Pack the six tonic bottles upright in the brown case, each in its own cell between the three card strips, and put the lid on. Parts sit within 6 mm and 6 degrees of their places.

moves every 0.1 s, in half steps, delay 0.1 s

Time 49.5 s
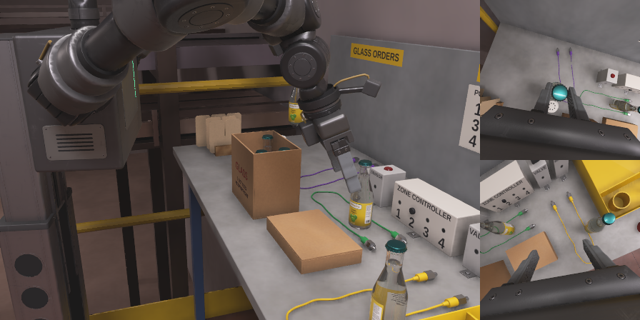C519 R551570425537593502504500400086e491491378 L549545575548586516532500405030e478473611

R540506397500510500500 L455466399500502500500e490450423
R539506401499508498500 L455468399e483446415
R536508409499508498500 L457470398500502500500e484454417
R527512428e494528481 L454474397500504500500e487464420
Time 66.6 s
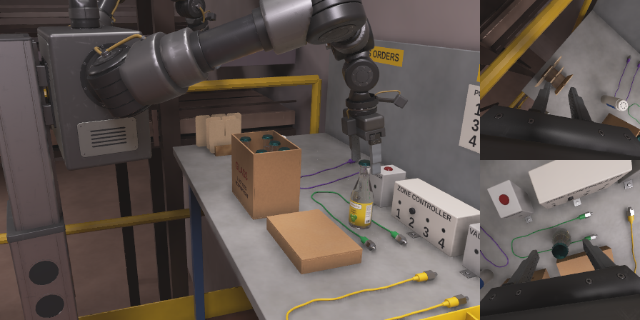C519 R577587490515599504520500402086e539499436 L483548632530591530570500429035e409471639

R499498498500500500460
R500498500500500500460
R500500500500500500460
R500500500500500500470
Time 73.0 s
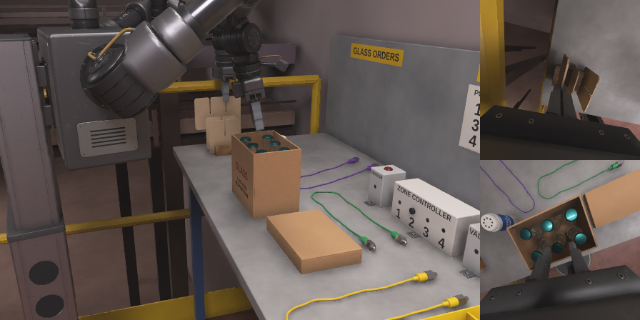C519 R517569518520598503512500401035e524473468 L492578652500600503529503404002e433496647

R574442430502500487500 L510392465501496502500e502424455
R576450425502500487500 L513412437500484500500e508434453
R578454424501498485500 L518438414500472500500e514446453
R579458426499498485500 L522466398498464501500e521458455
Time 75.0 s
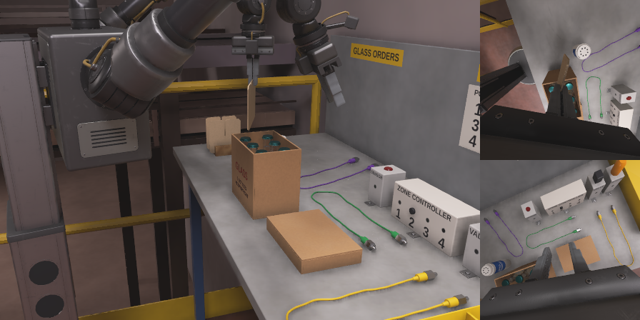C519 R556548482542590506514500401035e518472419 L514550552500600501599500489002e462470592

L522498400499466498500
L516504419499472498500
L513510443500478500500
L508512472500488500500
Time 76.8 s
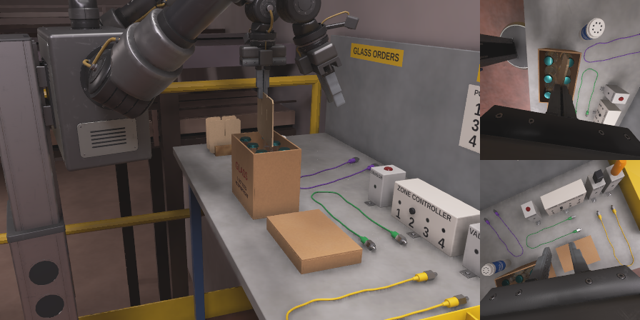C519 R556547481542590506514500401035e518472419 L519556532501600500599499515002e470475572

L496542499500484500500
L493548498500478500500
L493560498500482500500
L496570499500490500500
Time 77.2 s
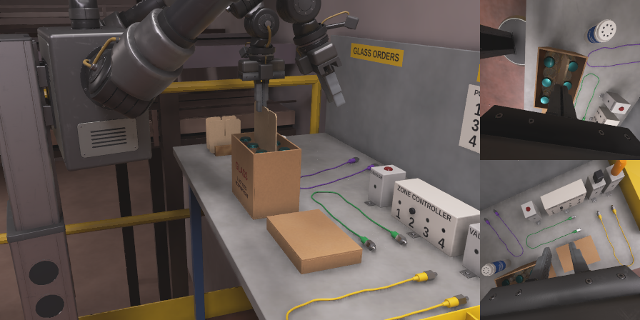C519 R556547481542590506514500401035e518472419 L518565532501600500596499527002e473481575

L498572501e523540505
L500566500e518534503
L500560500
L500558500
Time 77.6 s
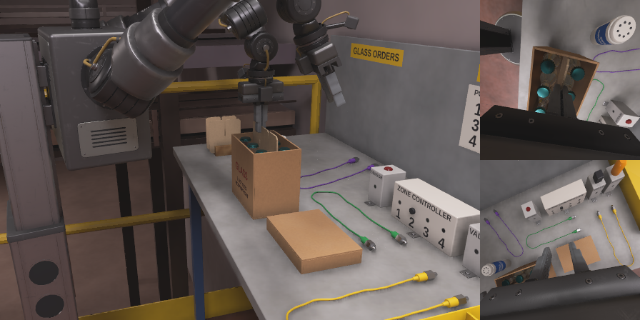C519 R556548482542590506514500401035e518472419 L518579531501600500596499529002e478489577

L500556500
L500554500
L498552501
L498546501
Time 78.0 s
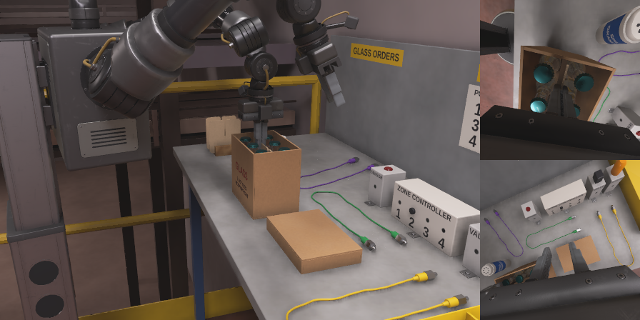C519 R556548482542590506514500401035e518472419 L518590531501600500596499529002e481496577

L498538501
L500526500
L500516500
L500508500
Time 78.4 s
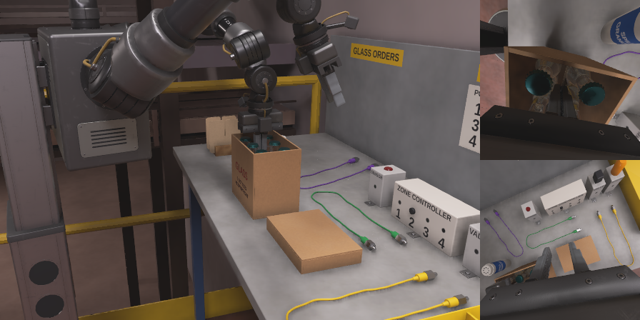C519 R556547482542590506514500401035e518472419 L518597531501600500596499529002e483502577

L500504500
L500502500500500500510
hold
hold
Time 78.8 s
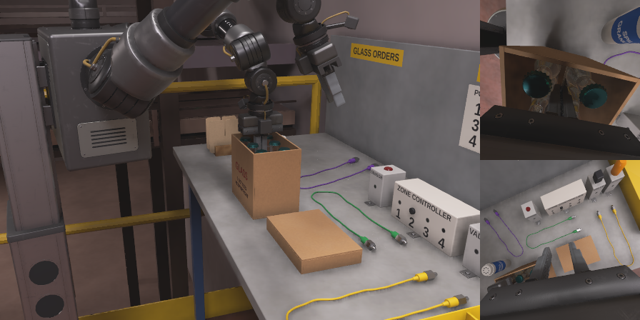C519 R556548482542590506514500401035e518472419 L518598531501600500596499529002e484503577

hold
hold
hold
L498482501
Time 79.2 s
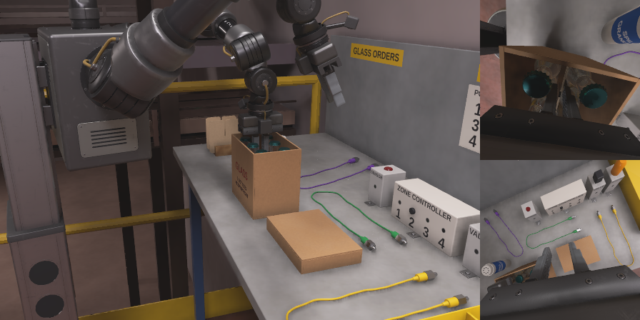C519 R556548482542590506514500401035e518472419 L518598531501600500596499529012e484503577

L498460501
L500434500e483452499
L499418503e477440499
L495408516500510500500e470432510
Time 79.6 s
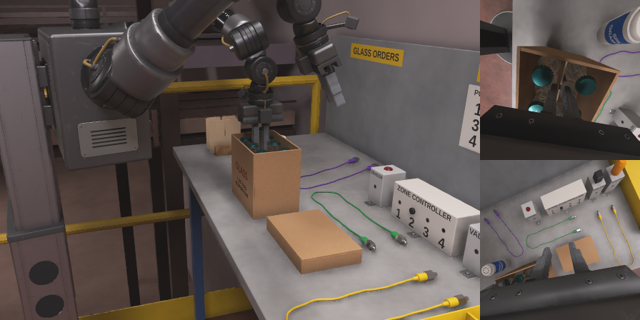C519 R556548482542590506514500401035e518472419 L518589531501600500596499529012e482498578

L490410535500522500514
L483434564500536500500
L473466593501546502500
L469490611501550502500
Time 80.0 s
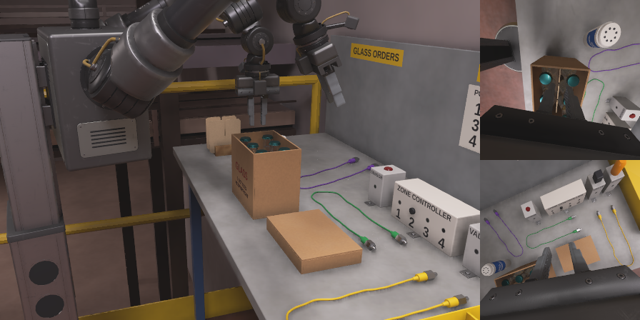C519 R556548481542590506514500401035e518472419 L515574540501600500599499511026e475485583

L469500613500550500500
L469506613500550500500e454484586
L468508609501550502500e452486579
L468510609501550502500e451490575
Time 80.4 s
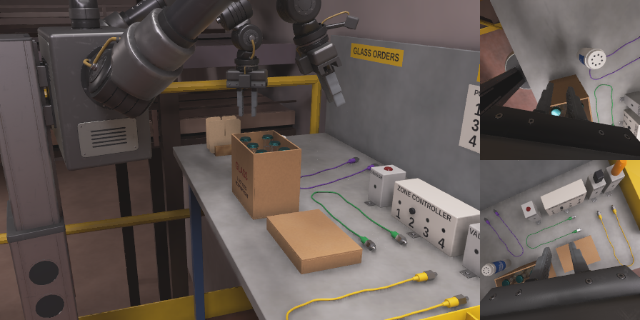C519 R556548482542590506514500401035e518472419 L509574563501600500597499476026e467481602

L470512609500552500500
L471514610502552499500
L469516611502552499500
L469516611500550500500
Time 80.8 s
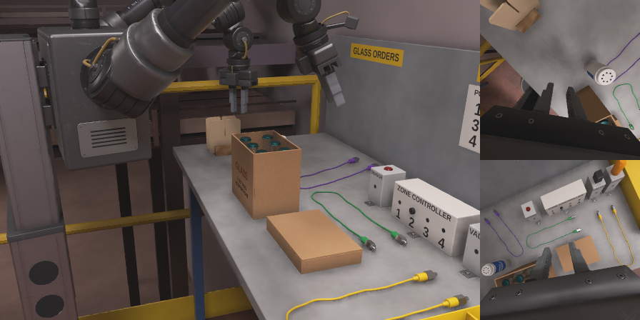C519 R556547482542590506514500401035e518472419 L504576583500600499585499447026e457480617

L469516611500550500500e449520569
L469518611503552501500e449534571
L470520609503552501500e451540569
L471520604500548500500e451540562
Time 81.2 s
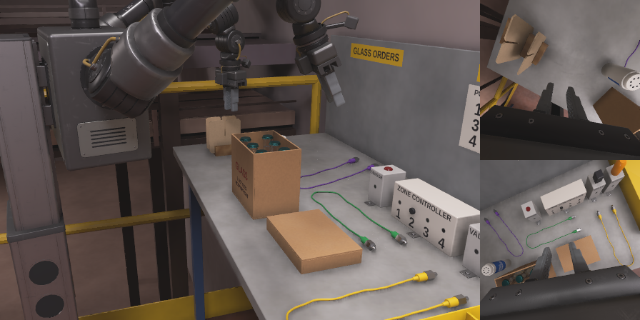C519 R556548482542590506514500401035e518472419 L496580608500600500558500418026e446484631

R500500500 L474520595500544500500e454536553
L478522574502536499500e467530536
L485524551503526501500
L493520525502514499500
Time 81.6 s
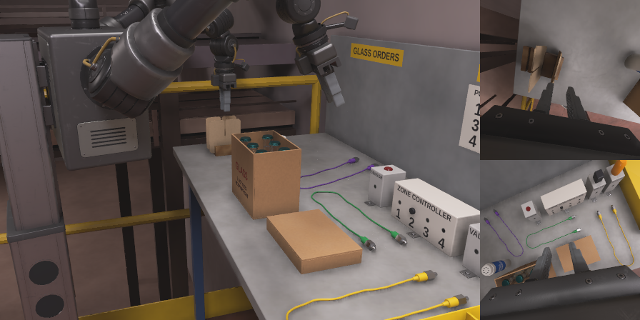C519 R556548482542590506514500401035e518472419 L491584625500600500533500405026e437492642

L501514508500506500500
L500506500
hold
hold
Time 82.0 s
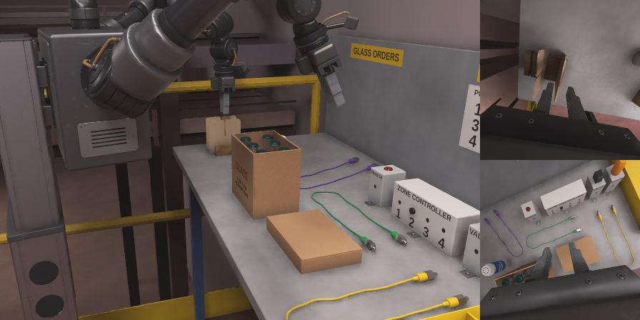C519 R556548482542590506514500401035e518472419 L491587628500600500528500404026e436494644

L500516500502500499494
L503532501504500501500
L501546502504500501500
L501546502504500501500e514542510
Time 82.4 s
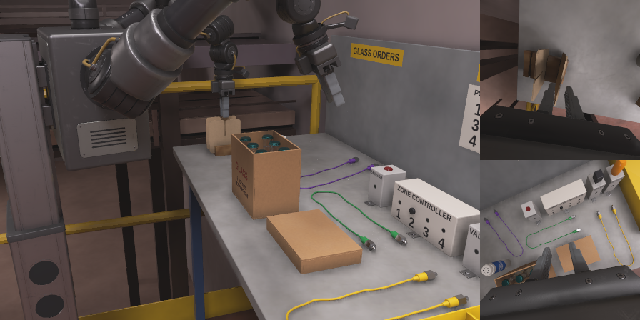C519 R556548482542590506514500401035e518472419 L491591628500600501528502404020e437496644

L500538500
L500524500
L500510500
hold
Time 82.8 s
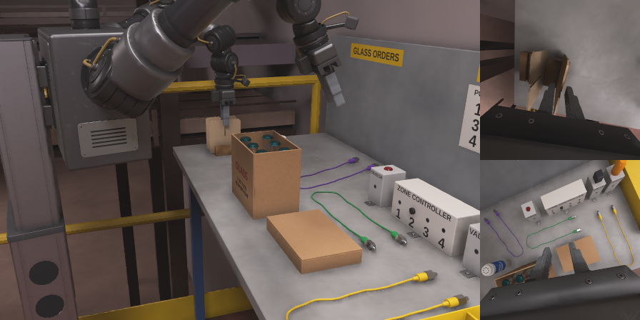C519 R556548482542590506514500401035e518472419 L491598628499600503528503404020e440502645

L500500500
L500500500500500500480
hold
hold
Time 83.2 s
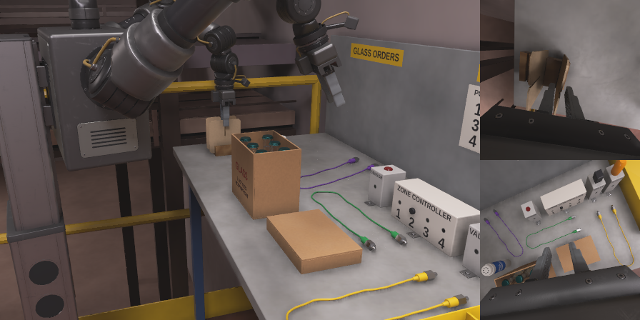C519 R556548482542590506514500401035e518472419 L491598628499600503528503404016e440502645

hold
hold
hold
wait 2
R513496513508496506495 L500480500
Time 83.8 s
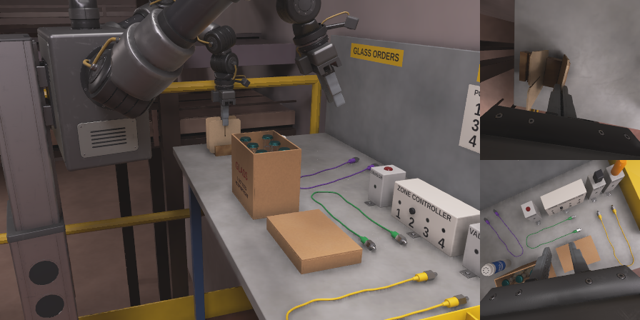C519 R556548482542590506514500401035e518472419 L491598628499600503528503404002e440502645

R530492526518492511500 L497460497
R550488543528488516500 L488444481
R563484557538484521500 L473436462
R575478570546482525500 L460430441
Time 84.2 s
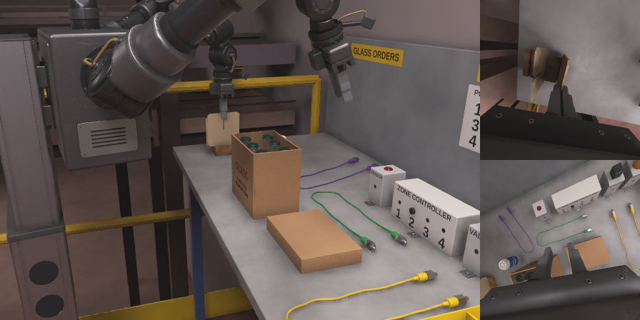C519 R563546488533592521519515403030e520476416 L490590626500600503528503404002e438498645

R580474577551480528500e537552503 L448428431
R580472585553478527500e541550522 L442428426
R571474590555476528500e547556535 L442428424
R525484597555478528500e545568523 L446428423e474438473
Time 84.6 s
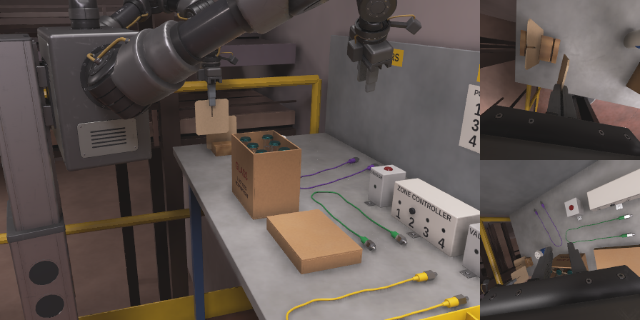C519 R578541504510583555525551418030e528486417 L480575612500600503528503404002e432489643

R473496599554478529500 L456428422494500500500e471434469
R429502592554478529500 L487430416475498493500e460466494
R408500585555478528500 L529434413453496484500e456508525
R396498582556478530500 L569442421438494478500e466544545
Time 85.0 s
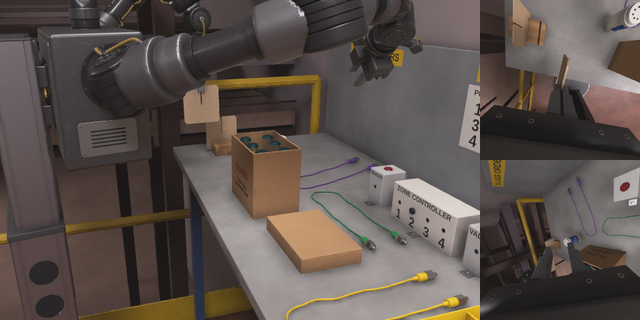C519 R572540523485558580523581446030e536501419 L474561596503600493529493405002e425478639

R396494580554478531500 L597448435433494474500e484564547
R398496575552478531500 L610448445431494474500e496576546
R405500564550478530500 L616444448430494472500e507582540
R428508549542482524500 L614440455432494472500e516586535
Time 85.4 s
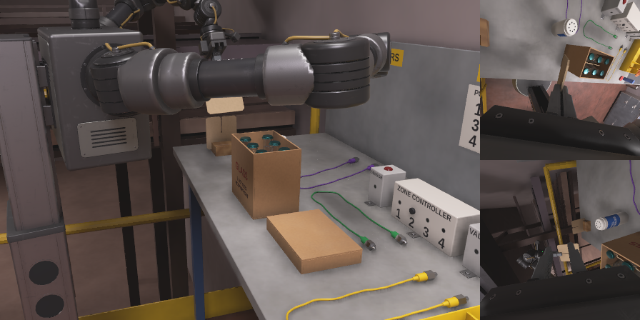C519 R552540538464521591510598481030e539522417 L493550583520585451527447420002e422488647

R450516535531488517500 L614438461432492472500e524590528
R471514526518492511500 L615436471430492472500e532596521
R485506518 L613442480430492472500
L601468488434494473500
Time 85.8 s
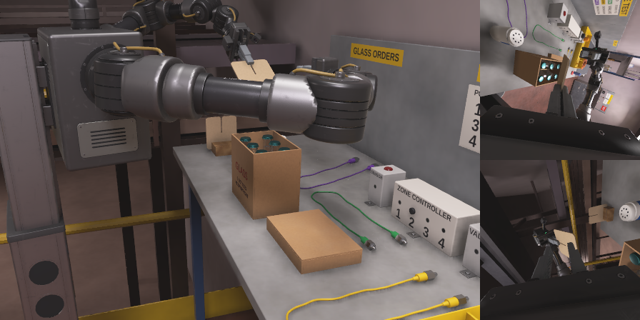C519 R544542545456500590500600500030e541537422 L515538575535550421517413453002e427505652

R497500503 L582498492437494474500
L552526498447494479500
L523542501459494484500
L507536502474496490500
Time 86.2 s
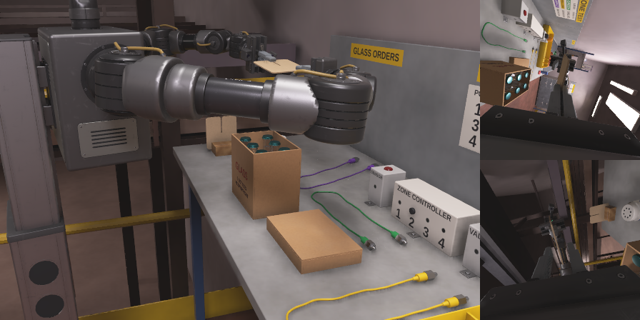C519 R543542546456500590499600500030e542538423 L529537573542514410505401487002e434528653

L501520502485498494500
L500508500
hold
hold
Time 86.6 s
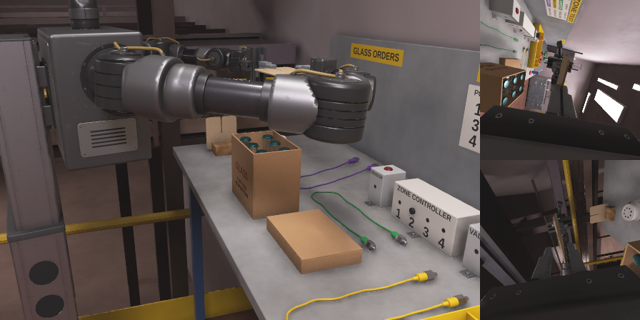C519 R543542546456500590500600500030e542538423 L529542574544500410500400500002e434539653

hold
hold
R494500508500502500490
R489500518502504499500
R483500526
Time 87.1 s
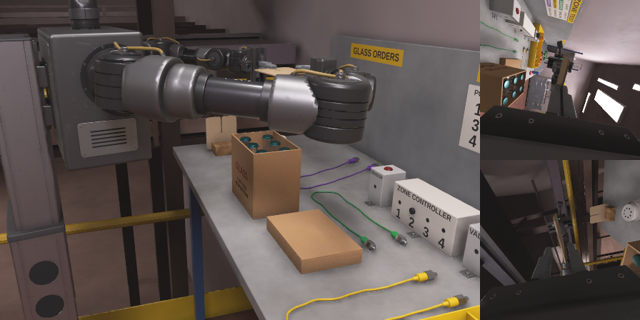C519 R543542546456500590500600500030e542538423 L529542574544500410500400500002e434539653

R484498528500502500500
R487498523
R492498513
hold
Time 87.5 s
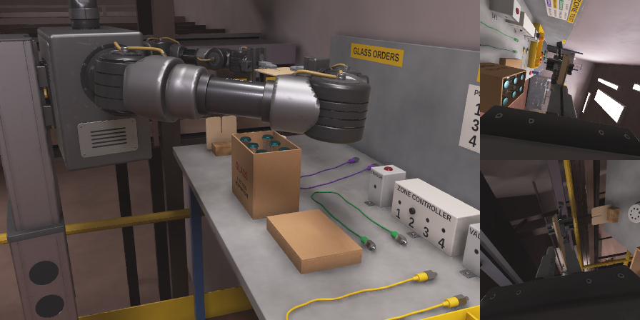C519 R540542551458500591500600500020e543538427 L529542574544500410500400500002e434539653

R500500500
R500500500500502500480
hold
R500500500500500500500
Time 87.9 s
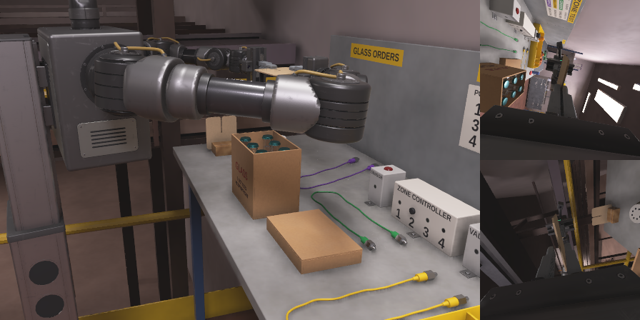C519 R540542552458500591500600500020e543539427 L529542573544500410500400500002e434539653

hold
hold
hold
L500500500500500500500
hold
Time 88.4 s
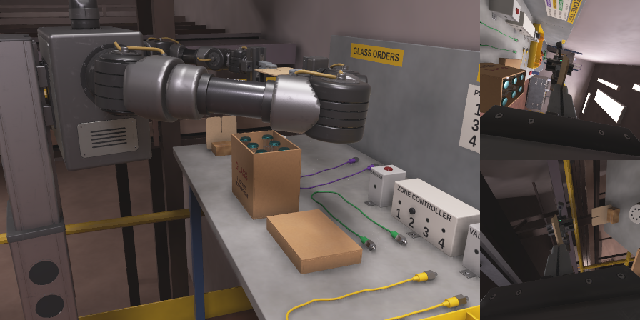C519 R540542552458500591500600500002e543539427 L530542573544500410500400500002e434539653

hold
L500500500500500500524
hold
hold
hold
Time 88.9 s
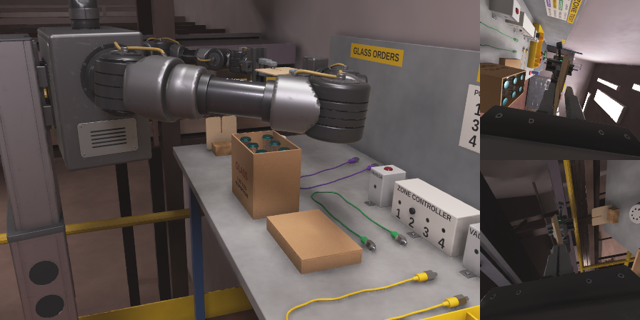C519 R540542552458500591500600500002e543539427 L530542574544500410500400500026e434539653

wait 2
L494500508
L487500523
R495500497494500496500 L481492538508496504500
R488502495484498490500 L482480542521492508500
